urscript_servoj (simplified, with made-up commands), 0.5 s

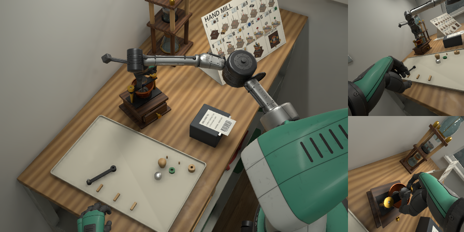R joints 127 46 -109 68 69 -104 100, 617 -431 1018, 1 -1 -100, 7 -100 1, 18, tips 16 23 107, 18 68 108, 6 45 62, -10 42 56, -22 42 51. L joints 66 48 -43 94 114 -57 -35, 564 85 968, 1 -55 -83, -41 76 -51, 16, tips 15 -32 124, 21 -62 125, 4 -62 125, -13 -63 122, -28 -65 109. Torso joints 176. Base. Camera 256 473 2004, 16 -61 -78, -97 -25 -1
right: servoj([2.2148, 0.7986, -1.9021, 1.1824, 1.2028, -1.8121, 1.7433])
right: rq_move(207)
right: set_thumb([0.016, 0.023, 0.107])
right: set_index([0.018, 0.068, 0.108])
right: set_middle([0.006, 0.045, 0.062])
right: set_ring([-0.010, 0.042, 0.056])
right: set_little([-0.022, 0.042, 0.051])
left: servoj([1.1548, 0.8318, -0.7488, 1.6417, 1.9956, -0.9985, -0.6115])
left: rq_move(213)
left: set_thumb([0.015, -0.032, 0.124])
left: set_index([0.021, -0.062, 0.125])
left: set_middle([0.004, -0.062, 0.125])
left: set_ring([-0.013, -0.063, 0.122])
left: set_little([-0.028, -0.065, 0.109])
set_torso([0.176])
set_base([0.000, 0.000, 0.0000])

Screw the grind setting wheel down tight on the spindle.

right: servoj([2.1225, 0.5887, -1.8711, 0.8072, 1.2531, -1.9999, 1.9664])
right: rq_move(203)
right: set_thumb([0.017, 0.022, 0.107])
right: set_index([0.018, 0.070, 0.108])
right: set_little([-0.021, 0.041, 0.052])
left: servoj([1.1557, 0.8306, -0.7493, 1.6404, 1.9951, -0.9990, -0.6112])
left: set_thumb([0.015, -0.031, 0.124])
left: set_middle([0.004, -0.063, 0.125])
left: set_little([-0.028, -0.064, 0.109])
set_base([0.000, 0.000, 0.0003])
